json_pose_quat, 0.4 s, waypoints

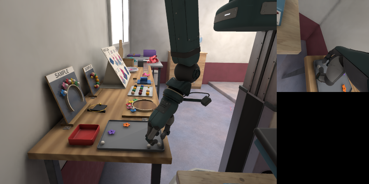R 340 260 21, 5 -10 -99, 65 76 -4, 8, tips 18 31 106, 18 64 108, 6 44 74. Base. Camera 340 659 327, 15 -93 -34, -99 -17 1
{"arm": {"position": [0.340, 0.260, 0.021], "rotation": [0.042, 0.343, 0.938, -0.036], "gripper": 0.008, "thumb": [0.018, 0.031, 0.106], "index": [0.018, 0.064, 0.108], "middle": [0.006, 0.044, 0.074]}, "base": [0.000, 0.000, 0.000]}

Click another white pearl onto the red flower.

{"arm": {"position": [0.339, 0.261, 0.005], "thumb": [0.018, 0.031, 0.107]}}
